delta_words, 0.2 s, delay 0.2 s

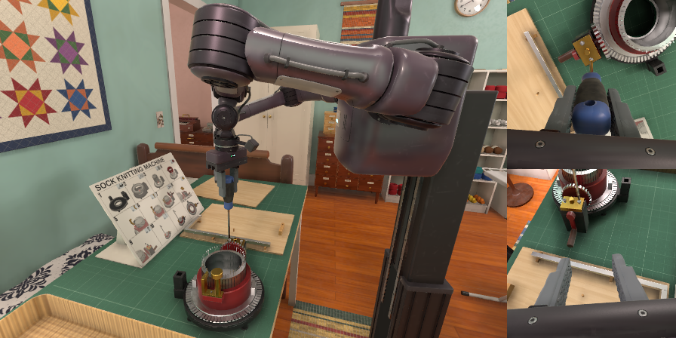R -109 336 892, 4 64 -76, -100 0 -6, 44. L -71 289 677, 0 100 0, -68 0 -73, 33. Base. Camera 560, 0 32 95, 100 0 0

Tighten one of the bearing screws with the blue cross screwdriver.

R right 0 L left 1 down 5 tipright 1 close 33 B500500500
